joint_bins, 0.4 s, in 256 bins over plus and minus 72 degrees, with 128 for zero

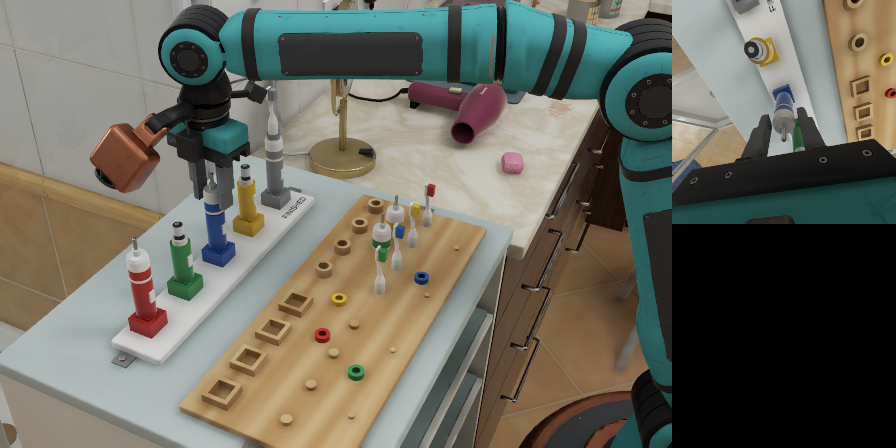R joints -31 13 80 0 86 -63, 690 382 116, 0 0 -100, -100 -7 0, 37. Camera -32 1012 735, 51 -64 -58, -78 -63 1

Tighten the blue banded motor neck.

128 128 129 128 127 51 85
